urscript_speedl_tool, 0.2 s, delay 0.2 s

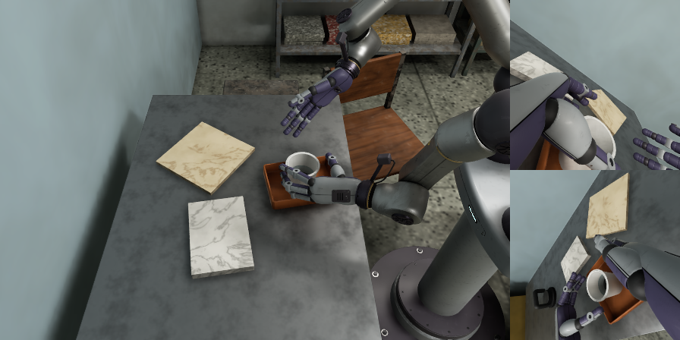R 150 660 747, -9 13 -99, -77 62 15, 34, tips 61 114 82, 33 159 105, 5 170 111, -22 160 106. L 111 724 653, -37 27 89, 92 1 38, 106, tips 17 11 136, 28 -114 138, 6 -114 138, -17 -114 134. Camera 1637, -2 75 66, 100 2 0

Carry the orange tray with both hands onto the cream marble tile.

speedl(in_tool([0.000, 0.000, 0.000, 0.00, 0.00, 0.00]), a=5) # right
rq_move(173) # right
set_thumb([0.000, 0.000, 0.000]) # right
set_index([0.000, 0.000, 0.000]) # right
set_middle([0.000, 0.000, 0.000]) # right
set_ring([0.000, 0.000, 0.000]) # right
speedl(in_tool([0.033, 0.082, -0.074, 0.21, 0.18, -0.57]), a=5) # left
rq_move(0) # left
set_thumb([0.000, 0.000, 0.000]) # left
set_index([0.000, 0.000, 0.000]) # left
set_middle([0.000, 0.000, 0.000]) # left
set_ring([0.000, 0.000, 0.000]) # left
